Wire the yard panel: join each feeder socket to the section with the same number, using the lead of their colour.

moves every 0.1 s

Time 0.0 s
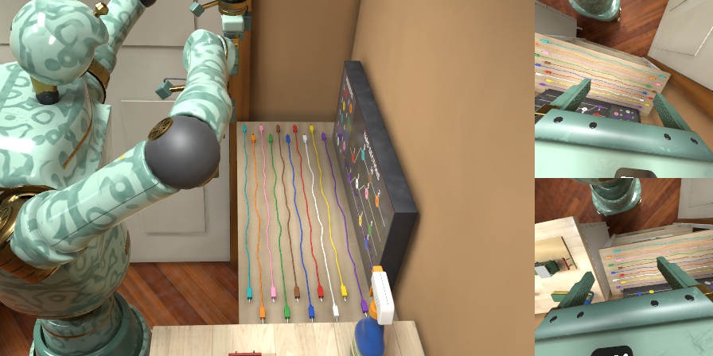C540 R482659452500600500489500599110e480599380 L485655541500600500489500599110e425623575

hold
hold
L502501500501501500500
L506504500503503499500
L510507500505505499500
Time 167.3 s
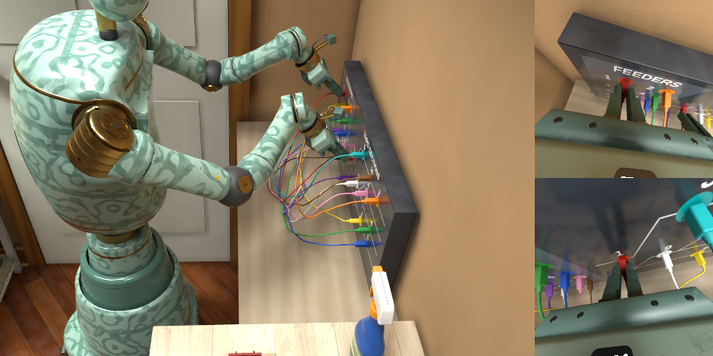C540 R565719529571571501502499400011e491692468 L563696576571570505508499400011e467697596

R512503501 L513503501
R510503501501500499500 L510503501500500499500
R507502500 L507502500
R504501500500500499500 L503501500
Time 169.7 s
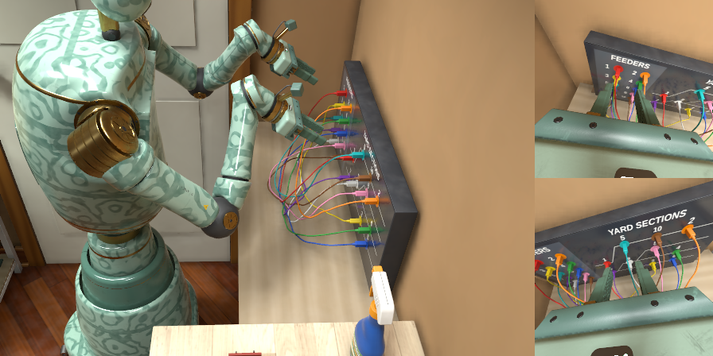C540 R543685508585553505506500400055e483705456 L541679570585553505506500400055e457704598

R493464473500500492500e503498492 L487480489501500492500
R495469477500500495500e503497496 L490482491501500495500
R496475482500500497500 L492485493500500498500
R497483488 L495490495500500499500
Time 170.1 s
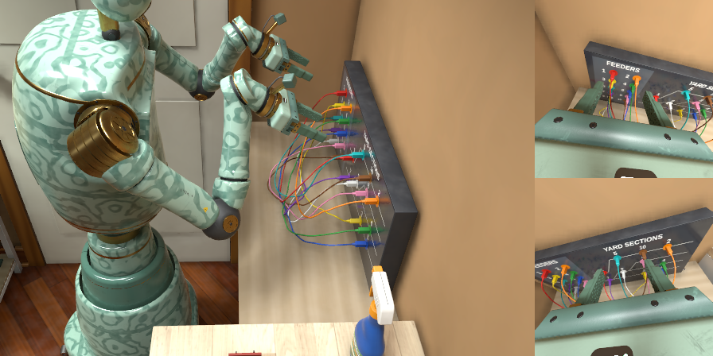C540 R540673499588548505506500400070e483704454 L536672567588547506506500400070e459704596

hold
hold
L500499500
hold
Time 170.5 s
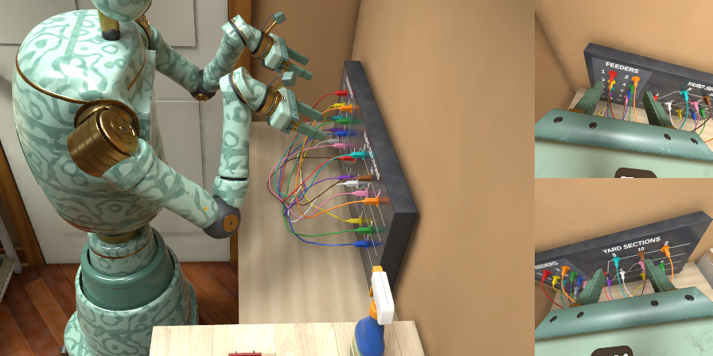C540 R540672498588548505506500400070e483704455 L536672566588547506506500400070e459704595

hold
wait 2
R499498500
hold
hold
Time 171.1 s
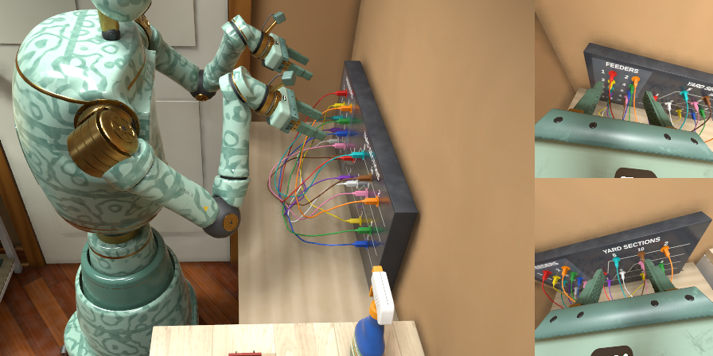C540 R540672498588547505506500400070e483704455 L536672566588547506506500400070e459704595

hold
hold
hold
hold
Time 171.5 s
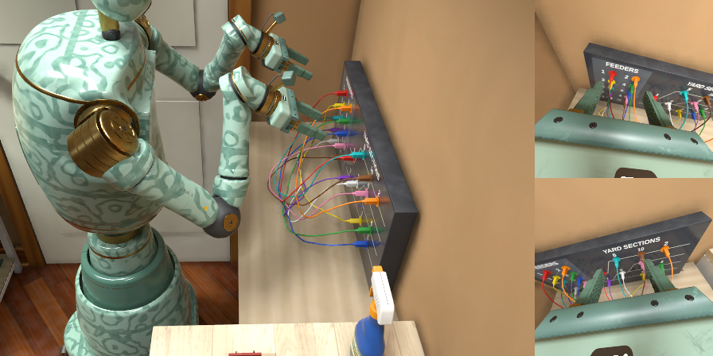C540 R540672499588547505506500400070e483704455 L536672566588547506506500400070e459704595

hold
hold
hold
hold
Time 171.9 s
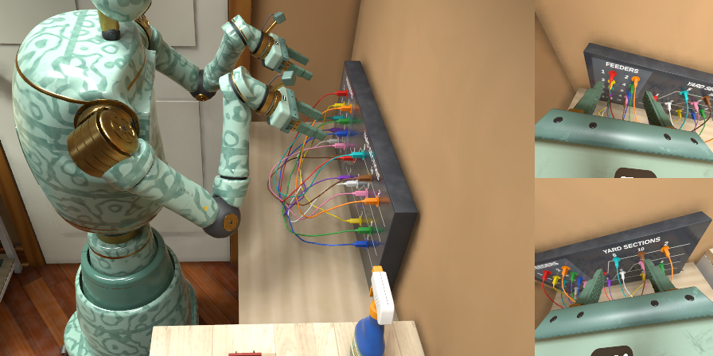C540 R540672499588547505506500400070e483704455 L536672566588547506506500400070e459704595

done
